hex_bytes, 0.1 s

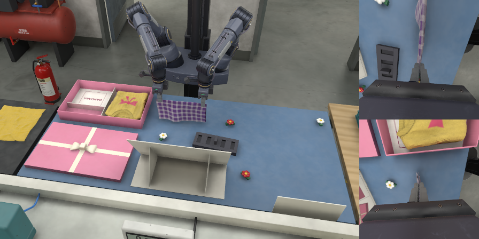R -99 1073 1290, 1 100 0, 17 0 99, 2. L 124 1073 1255, 0 100 0, 17 0 99, 2. Base. Camera 1213, 0 69 73, 100 0 0

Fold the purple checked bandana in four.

80282781783A80D7FFFFF7FE81C817838818800FFF800800800
